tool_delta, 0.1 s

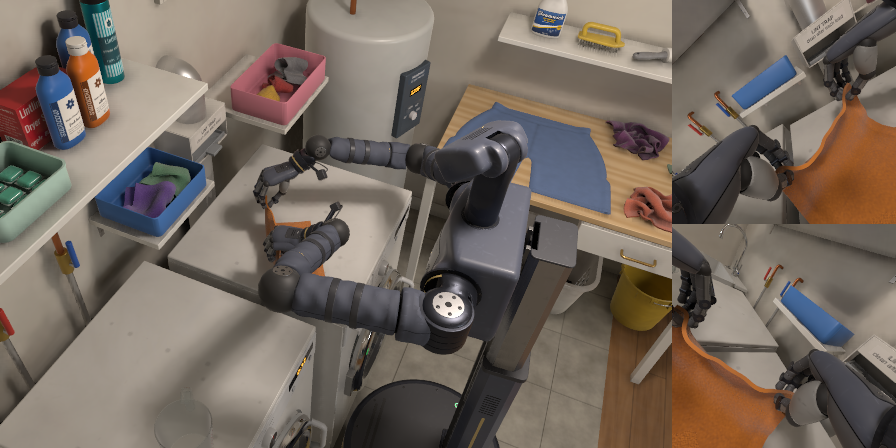R -128 1244 1306, -27 95 -17, -89 -31 -32, 3, tips 17 41 122, 21 59 124, 4 59 124, -12 55 121, -28 57 109. L -85 1244 1121, -28 95 16, 92 31 -23, 0, tips 16 -41 123, 21 -56 125, 4 -56 124, -13 -52 122, -27 -53 110. Base. Camera 2224, 4 71 70, 100 -6 0

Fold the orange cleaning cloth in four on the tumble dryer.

R503473502500500500497t500502499i500498499m500500500r500501500 L510522503500500500499t500495498i499505499m500501500r500500500l500500500 B500500500
